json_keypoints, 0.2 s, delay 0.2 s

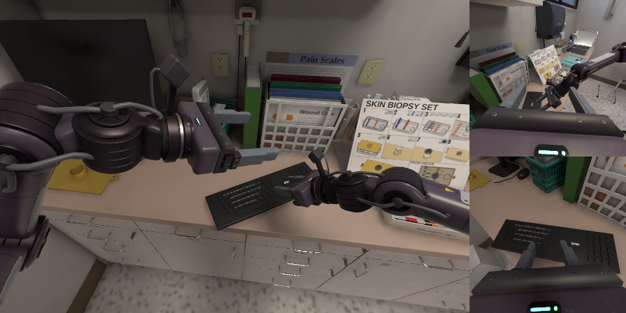R 486 -178 129, 60 43 -67, 58 -81 0, 50. L 397 -55 406, 35 -88 -31, -93 -36 -5, 87. Base. Head -3 46. Camera 136 -6 625, 69 -4 -72, -5 -100 0
{"right": {"points": [413.8, -229.5, 209.5, 465.7, -149.1, 129.1, 506.4, -205.9, 128.9]}, "left": {"points": [354.3, 51.2, 442.5, 346.4, -74.0, 403.1, 446.7, -35.8, 408.2]}, "base": [0.0, 0.0, 0.000], "head": [-0.054, 0.801]}

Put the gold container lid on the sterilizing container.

{"right": {"points": [387.8, -286.5, 237.7, 458.6, -219.5, 159.5, 485.3, -284.1, 159.6]}, "left": {"points": [398.4, 112.8, 397.5, 409.4, -9.5, 354.1, 498.1, 38.7, 358.6]}, "head": [-0.055, 0.801]}
